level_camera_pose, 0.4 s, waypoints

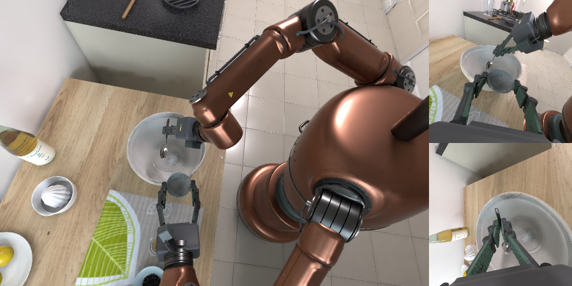R -79 643 300, -57 76 32, 82 55 15, 7. L -32 607 102, -7 47 88, 100 0 8, 69. Camera 782, 11 92 38, 99 -11 0
R480661325443576532582555515007 L492652275493547588600500508069

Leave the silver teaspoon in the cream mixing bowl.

R483672323473594520593531478000 L463655257492547588600500509063
